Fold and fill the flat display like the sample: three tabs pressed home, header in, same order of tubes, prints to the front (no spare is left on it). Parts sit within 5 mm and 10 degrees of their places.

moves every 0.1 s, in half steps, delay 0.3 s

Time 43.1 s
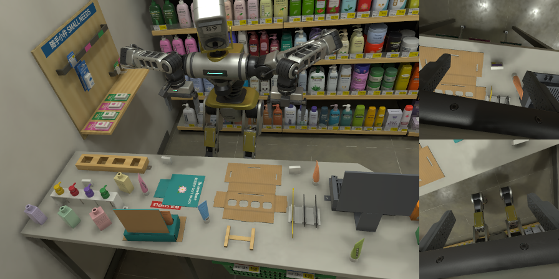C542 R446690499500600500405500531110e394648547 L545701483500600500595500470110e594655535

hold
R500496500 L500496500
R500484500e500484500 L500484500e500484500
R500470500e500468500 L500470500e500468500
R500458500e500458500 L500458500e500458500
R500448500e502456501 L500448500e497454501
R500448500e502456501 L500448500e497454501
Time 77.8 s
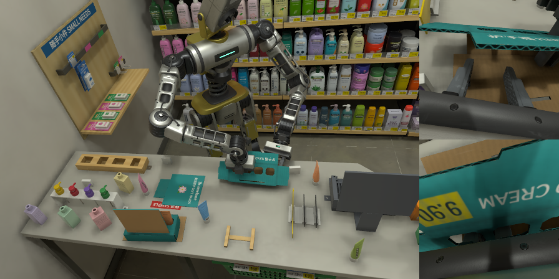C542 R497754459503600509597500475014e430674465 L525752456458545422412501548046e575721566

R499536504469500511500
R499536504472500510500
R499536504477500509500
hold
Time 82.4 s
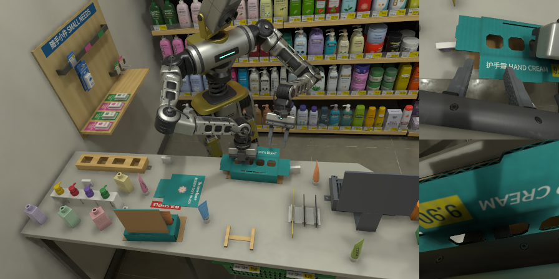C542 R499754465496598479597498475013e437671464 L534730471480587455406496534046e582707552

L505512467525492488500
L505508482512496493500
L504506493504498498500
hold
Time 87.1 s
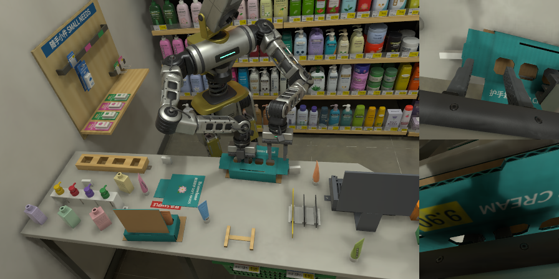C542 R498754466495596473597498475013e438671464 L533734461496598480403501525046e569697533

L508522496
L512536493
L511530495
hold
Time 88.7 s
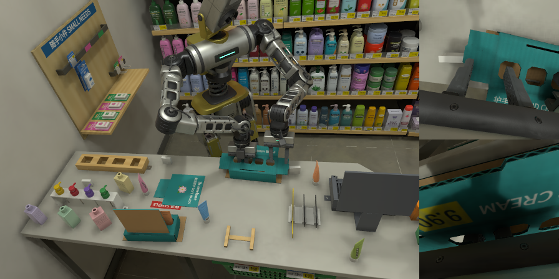C542 R498754466495596473597498475013e438671464 L534738460496598479403501526046e569698534

L495542489
L491538492500500500485
L490538493
L491538492500498500494
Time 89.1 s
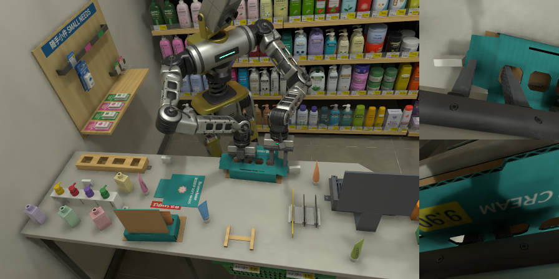C542 R498754466495596473597498475013e438671464 L533743460495598480403501526035e567700534

L487534494
L489528495
L492522497
L495520497
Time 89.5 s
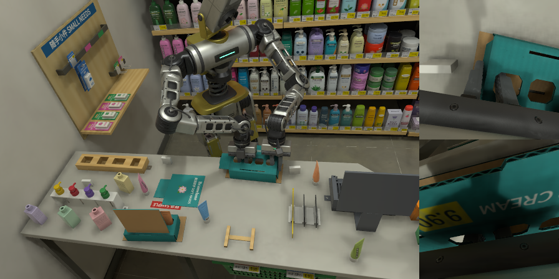C542 R498754466495596473597498475013e438671464 L531750459496598480403501525019e565702534

L494516498
hold
hold
hold
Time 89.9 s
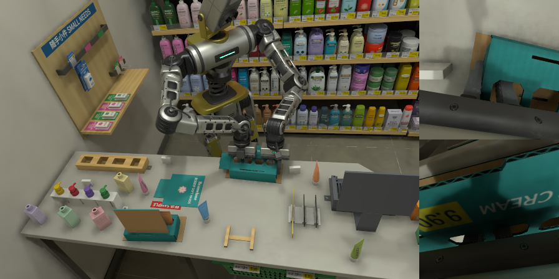C542 R498754466495596473597498475013e438671464 L530753459496598479403501525019e564703535

R494538498491498506490 L494504498
L492506497
L492510497
L492514497
L492518497
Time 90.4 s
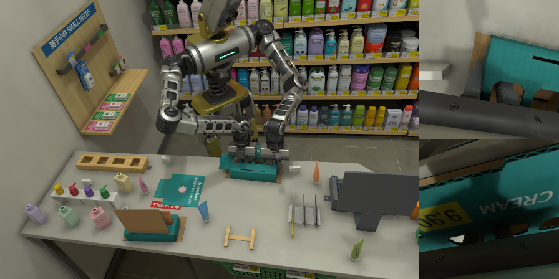C542 R498754466495596473597498475013e438671464 L530753459496598479403501525020e564703535

L492524497
R497530498492498504500 L492532497
R498522499496498502500 L491538496
R500512500497500501500
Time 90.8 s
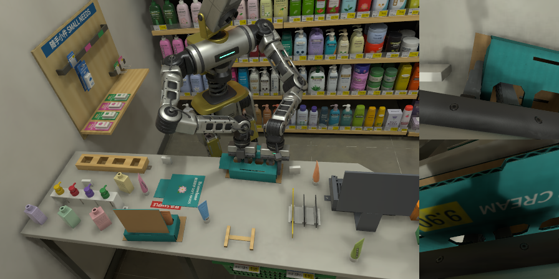C542 R498754466495596473597498475013e438671464 L530754459496598479403501525020e564703534

R503504499500500500511
L493538496
R499504497
R499504497 L497538498
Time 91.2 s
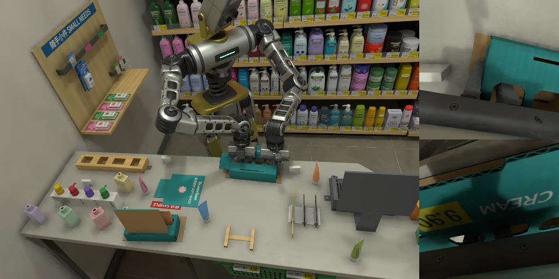C542 R498753466496597475597498475025e437671464 L530754458495598480403501526019e563703534

hold
R502502501506500499500
R503496507517500497500
R502484511528498494500
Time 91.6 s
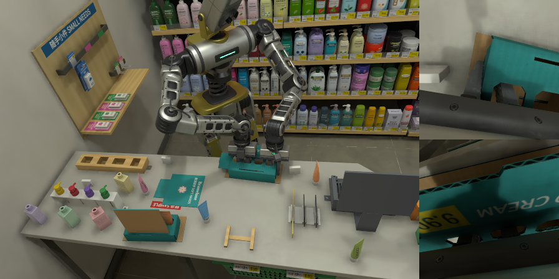C542 R498753466495596473597498475024e437671464 L530754458495598480403501526019e563703534

R504472512533498493500
R503458507532500495500e478478500
R501448503527500496524
R490446501517500497500
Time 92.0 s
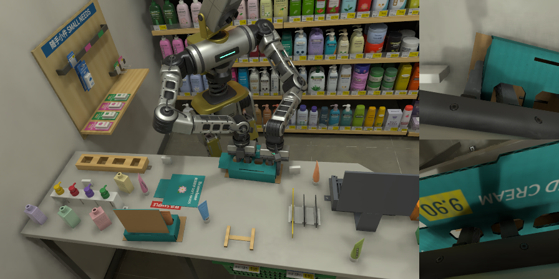C542 R499750469499600491597499475024e433670464 L530754458495598480403501526019e563703534

R477452502508500498500
R461466505
R448478509503500499500
R450490507
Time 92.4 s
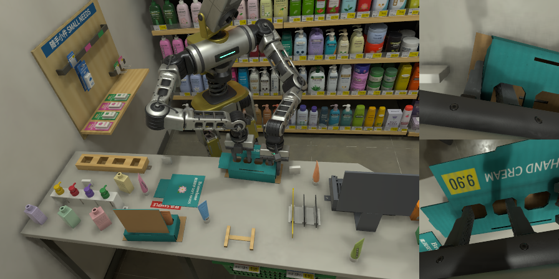C542 R497738470501600504597500475048e426665464 L530754458495598480403501526019e563702534

R461496505
R478500500
hold
hold
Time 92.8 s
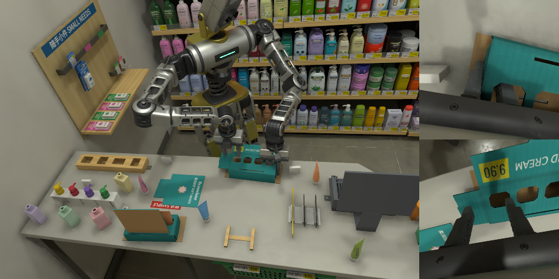C542 R486734473502600505597499475048e416663467 L530754458495598480403501526019e563702534

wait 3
R500506493
R500508493
hold
hold
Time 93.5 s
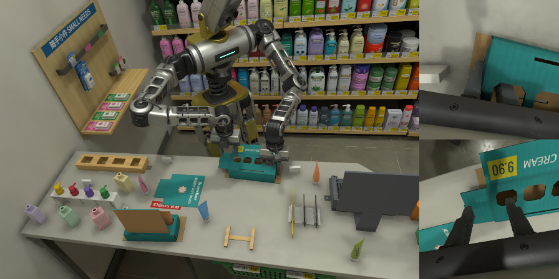C542 R486734473502600505597500475048e415663467 L530754458495598480403501526019e563702534

hold
R499524497503502499500
R497544501503504499497
R497548501503504499500e506514499
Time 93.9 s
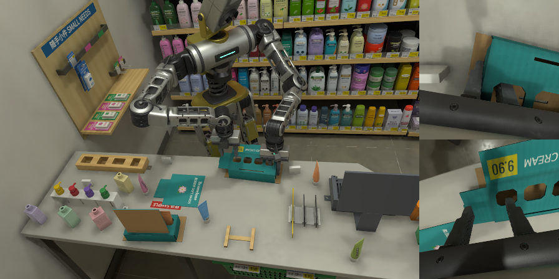C542 R485734473502600505597500475048e415663467 L530754458495598480403501526019e563702534

R501540498
R503534495500500500497
R505532496
R508522496500500500497
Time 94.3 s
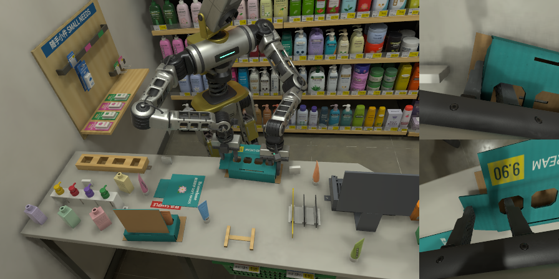C542 R485742474502600506596500473045e416666467 L530754458495598480403501526019e563703534

R509514494
R510508492500500500497
R507504493
R504500493501500498497
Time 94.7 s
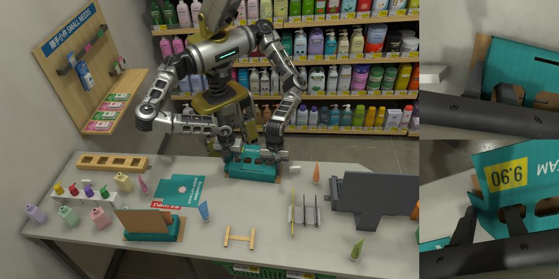C542 R486747474502600506596500473040e418668466 L530754458495598480403501526019e563703534

hold
R503502495500500500497
hold
R502504497502500501497
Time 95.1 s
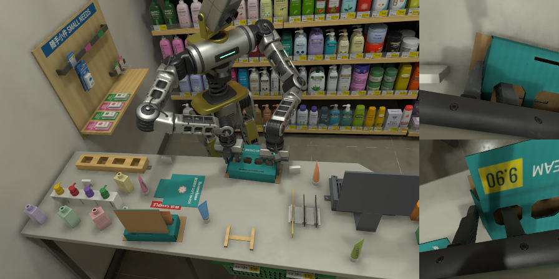C542 R487747473502600506596500473034e418668466 L530754458496598480403501526019e563703534

R501502496
R501502496501500498497
hold
R502504494500500500497
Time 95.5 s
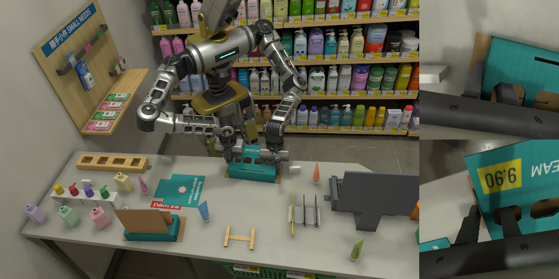C542 R487747473501600506596501473029e419668466 L530754458495598480403501526019e563703534

hold
R501504496500500500497
hold
R502504497501502498497
